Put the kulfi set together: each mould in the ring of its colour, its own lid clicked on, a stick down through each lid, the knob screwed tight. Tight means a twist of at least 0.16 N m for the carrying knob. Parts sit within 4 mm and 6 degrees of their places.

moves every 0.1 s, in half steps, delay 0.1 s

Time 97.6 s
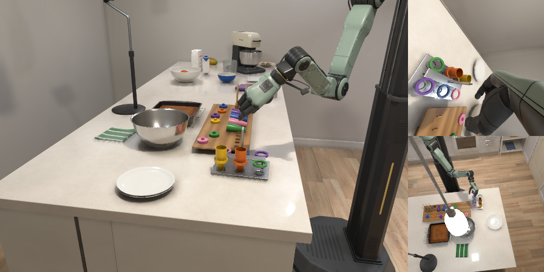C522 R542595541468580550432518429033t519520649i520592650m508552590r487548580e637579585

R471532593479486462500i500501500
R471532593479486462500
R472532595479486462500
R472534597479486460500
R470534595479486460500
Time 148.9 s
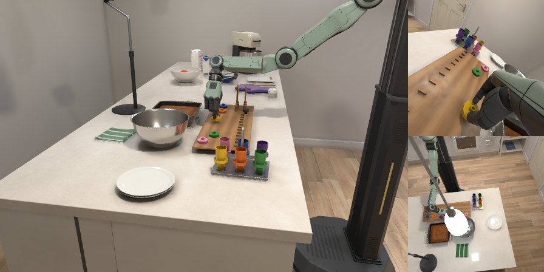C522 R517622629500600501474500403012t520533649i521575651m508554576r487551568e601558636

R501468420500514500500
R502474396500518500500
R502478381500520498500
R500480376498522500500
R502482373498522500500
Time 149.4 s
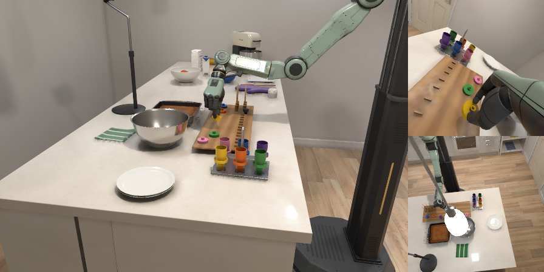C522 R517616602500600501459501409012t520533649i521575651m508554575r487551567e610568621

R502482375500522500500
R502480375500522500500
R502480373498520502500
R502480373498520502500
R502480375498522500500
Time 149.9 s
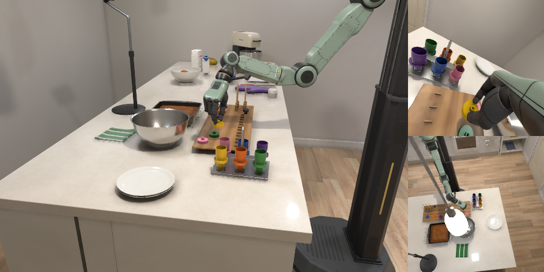C522 R517611567500600501441501419012t520533649i521575651m508554575r487551567e614571606

R502480375500522500500
R502484375500522502500
R502492373498522502500
R502498377498520502500
R501502388500518502500
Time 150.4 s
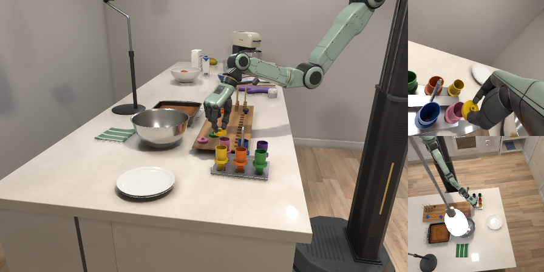C522 R518608533501600501425501433012t520533649i521575651m508554575r487551567e614568589

R500508404500516502500
R501506434498512502500
R501504462498508502500
R501504486
R500500498
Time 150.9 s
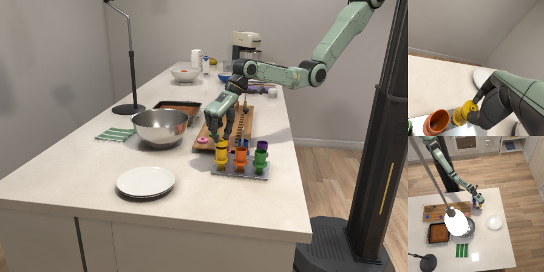C522 R518609516500600501419500441012t520533649i521575651m508554575r487551567e613564580

hold
hold
R500504500
R500506502
R500512502
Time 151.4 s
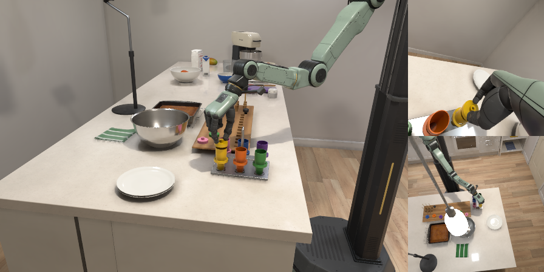C522 R518610516500600500419500441012t520533649i521575651m508554575r487551567e613564580

R500516502
R500518502
R500516502498500500500
R500512500
R500508500
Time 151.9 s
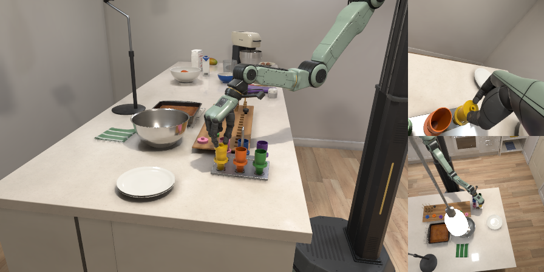C522 R518614517500600500419500441012t520533649i521575651m508554575r487551567e614564581

hold
hold
R500512500
R500520500
R500524502
R502524502
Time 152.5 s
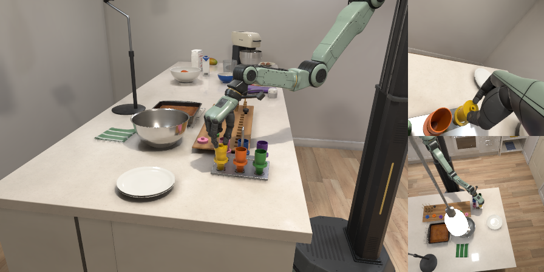C522 R517614516499600499419499441012t519533649i521575650m508554575r487551567e614564581

R500526500
R500524500
R502514502
R502504502
R500502500
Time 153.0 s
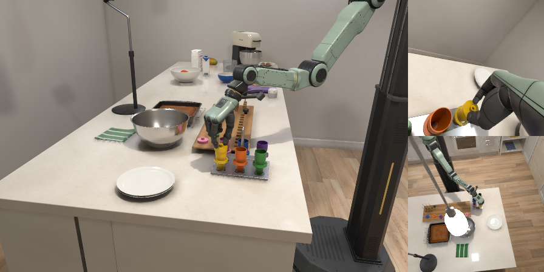C522 R518614517500600499419499441012t519533649i521575651m508554575r487551567e614565581

hold
R502502502
hold
hold
hold
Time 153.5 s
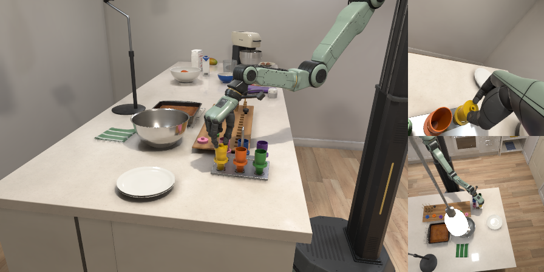C522 R518614517500600500419500441012t519533649i521575651m508554575r487551567e614565581

R500500500
Rt501516496
Rt501512497i502490497m500500502r500499503
Rt500503499i500500499m500499509r500497507
Rt500498499i499506499m500500509r500498508
Rt500496500i499507500m499499510r500499507
R500498500t500496500i499506500r500500506
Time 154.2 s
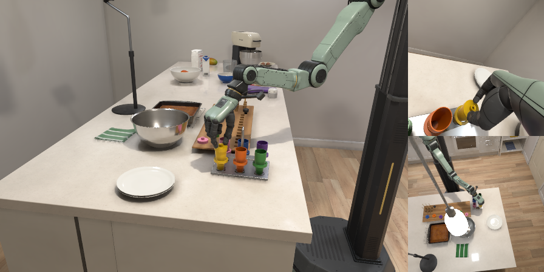C522 R518614517500600500419500441016t519532649i520580650m508553585r487549576e614565581

Rm500499504
Rm500500502
R500500500
hold
Ri500499500
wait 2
R500494500
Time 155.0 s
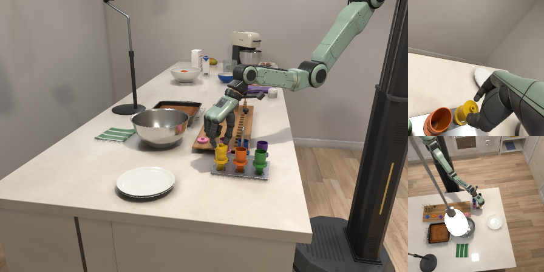C522 R518614517500600500419500441019t519530649i520582650m508552589r487549580e614565581

R500486502
R501474510
R502468522
R502474548
R504484576
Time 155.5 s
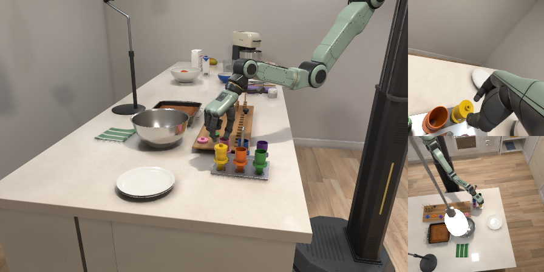C522 R518608522499600500419499441019t519530649i520582650m508552589r487549580e615566583

R506496604
R506508626
R507514634
R507514634
R507514634
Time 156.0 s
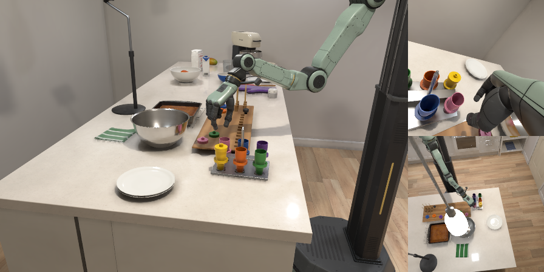C522 R520609558499600499419499441019t519530649i520582650m508552589r487549580e622575599

R509516634i500501500
R509516634
R507514634502500498500t500499500
R507514634
R507514632
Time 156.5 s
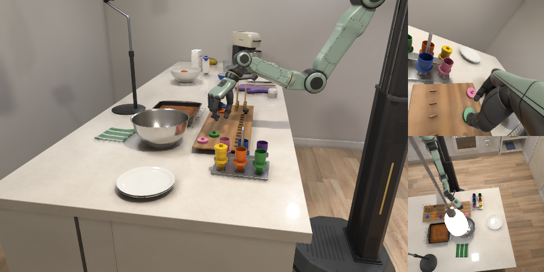C522 R522613591500600499419499441020t519529649i520583650m508552589r487549580e627579614

R507514632
R507514632
R507514632
R509514632
R509512632
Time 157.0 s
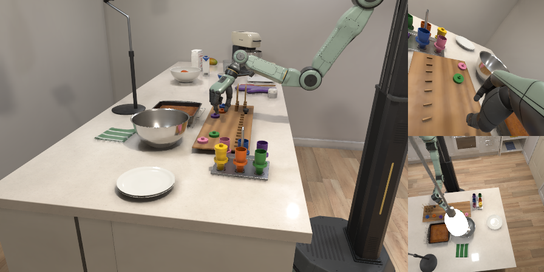C522 R525617631500600499419499441020t519529649i520583650m508552589r487549580e627578627

R507512632
R507512632
R507512630
R508512618
R506510602
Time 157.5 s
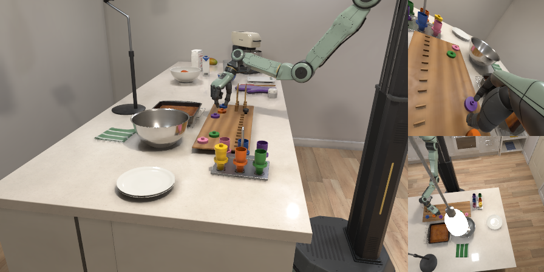C522 R526620663500600499419500441020t519529649i520583650m508552589r487549580e622571643

R504506570502500500500
R501502540
R501500518
hold
hold
